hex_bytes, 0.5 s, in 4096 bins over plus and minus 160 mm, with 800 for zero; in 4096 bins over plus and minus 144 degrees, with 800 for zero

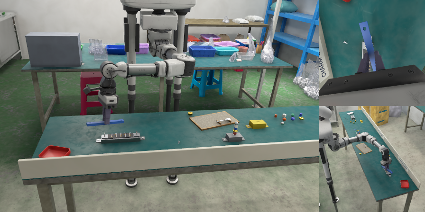R -210 562 979, -8 99 -15, -47 10 88, 17. Base. Camera 1502, 2 44 90, 100 -4 0

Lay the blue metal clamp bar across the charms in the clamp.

5D662E8B87BC7BD8D7E3C800800800
